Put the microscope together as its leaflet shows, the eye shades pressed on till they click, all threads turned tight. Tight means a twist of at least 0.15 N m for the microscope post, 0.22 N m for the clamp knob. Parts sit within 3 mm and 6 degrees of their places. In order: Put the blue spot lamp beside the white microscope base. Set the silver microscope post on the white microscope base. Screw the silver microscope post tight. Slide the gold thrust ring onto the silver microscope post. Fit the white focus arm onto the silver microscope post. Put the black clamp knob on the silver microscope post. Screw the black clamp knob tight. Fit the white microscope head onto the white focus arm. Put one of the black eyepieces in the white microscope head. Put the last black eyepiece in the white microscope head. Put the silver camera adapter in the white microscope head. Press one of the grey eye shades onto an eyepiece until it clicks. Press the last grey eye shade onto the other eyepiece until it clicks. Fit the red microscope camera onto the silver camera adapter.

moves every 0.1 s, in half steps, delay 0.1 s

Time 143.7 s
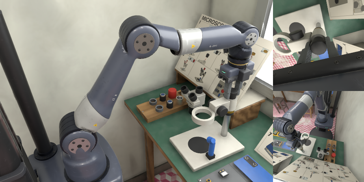C535 R576634430501600501593499536036e495563405

R497498499500602500500
R497498499500602500500
R497498499502604499500
R497498499502604499500
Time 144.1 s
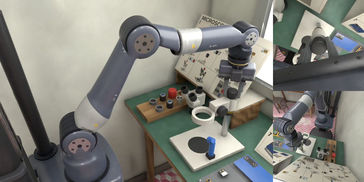C535 R576634430501600500592500460036e495563405

R497498499501604502500
R497498499501604502500
R497498499500604500500
R497498499502604499500
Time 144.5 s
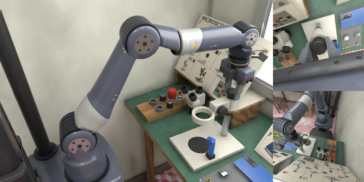C535 R577634430500600500536500407036e495563405

R497498499502604499500
R496498501502604499500
R496498501502604499500
R496498501502604499500
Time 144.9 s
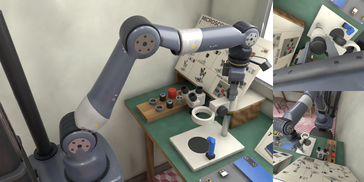C535 R576634429501600500460501408036e495563405

R496498501502604499500
R498498501502604499500
R498498501502602499500
R498498501502602499500
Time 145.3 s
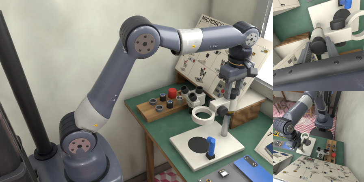C535 R576634429500600500407500463036e495563405

R498498501502586499500
R499498503502564499500
R499498503502538499500
R499498503502516499500
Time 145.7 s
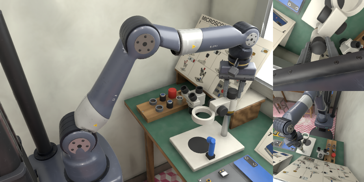C535 R576634429500600501403500525036e495563405

hold
hold
R497498499500500500500
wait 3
R498498501500500500538
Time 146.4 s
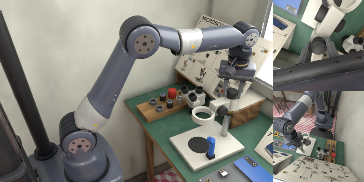C535 R576634429500600501405500531036e495563405

hold
hold
hold
hold
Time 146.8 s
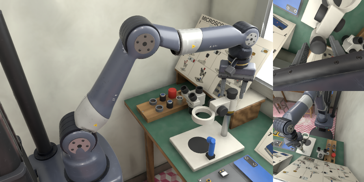C535 R576634430500600501405500531058e495563405

hold
hold
hold
R499498498500490500500
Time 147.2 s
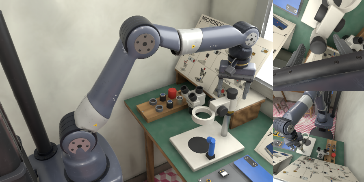C535 R576634430500600501405500531074e495563405

R499498498502454499500
R498496501502416499500
R498494501499398498500
R496492501499404498500
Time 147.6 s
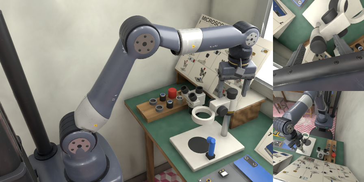C535 R576633430501600501402501479074e495563405

R490486506500442500500
R484480513500480500500
R477482522499488496500
R471490529497484493500
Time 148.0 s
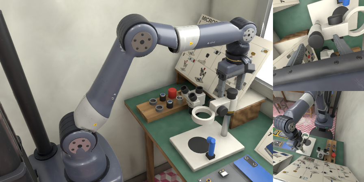C535 R574631432501600501412501453074e494562406

R470498532496476491500
R471500531496470489500
R473502528496468489500
R476502525496468489500
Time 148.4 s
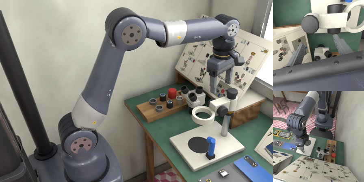C535 R567631440510600498425506434074e484557408

R479504523497468488500
R480504525497468488500
R479504523495468487500
R481504523495468487500
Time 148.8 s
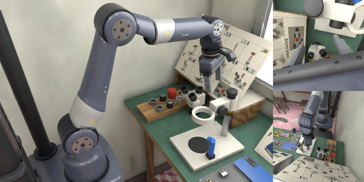C535 R563632445518598499441510419074e480555408

R481506523497468488500
R481506523497468488500
R483506522496468489500
R484506524495468487500
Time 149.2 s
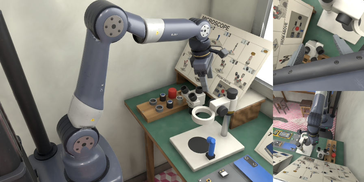C535 R559633450528596501464511407074e474552408

R484508524496468489500
R483508522496468489500
R483508522497468488500
R482508525497468488500
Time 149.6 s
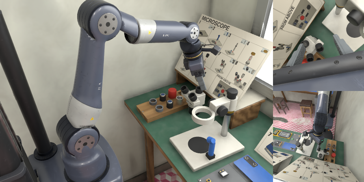C535 R556635456536593505489510401074e470551408

R483510526495468487500
R483512528495468487500
R483516528497468488500
R483518528497468488500
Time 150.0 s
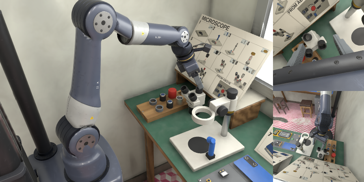C535 R552638462542590512514506401074e466550408

R484522530496468489500
R487526531496470489500
R494532528497478493500
R499532524498484494500
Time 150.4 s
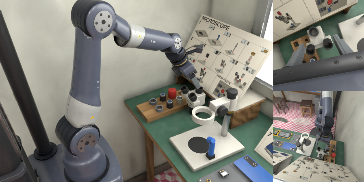C535 R549643469546587519536501407074e466550410

R505530517
R508522510502498499500
R505510502
hold
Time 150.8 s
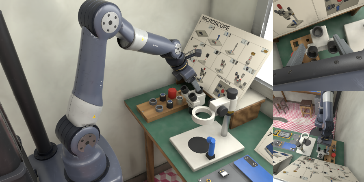C535 R551649472547586521541500409074e469552413

R499500498
hold
R502502499
R507514501
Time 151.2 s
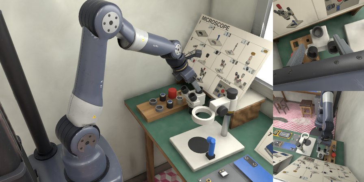C535 R551649472547586521541500409074e470552414

R517530504
R525546507
R528556510498500501500
R526550511
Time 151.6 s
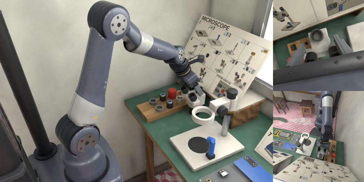C535 R555658474547586521541500409074e475555417

R523542508
R517528504
R510518503
R503508501
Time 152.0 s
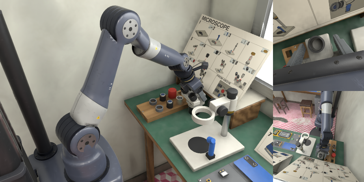C535 R560666476546586520541499409074e482560422

hold
R499498498
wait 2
R499498498500500500460
R499498498500500500460
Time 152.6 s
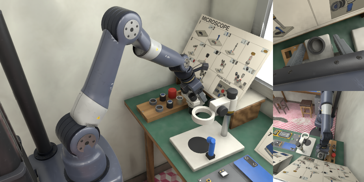C535 R560667476547586520541499409074e483561423

R499498498502500499460
R499498498502500499460
R499498498500500500460
R500498500500500500490
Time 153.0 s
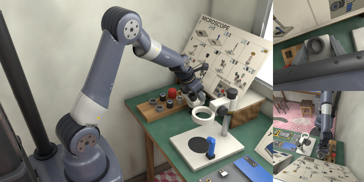C535 R560667476547586521541500409056e483561423

R499498498500500500490
R499490498500500500490
R499474498
R497450497
R493432492
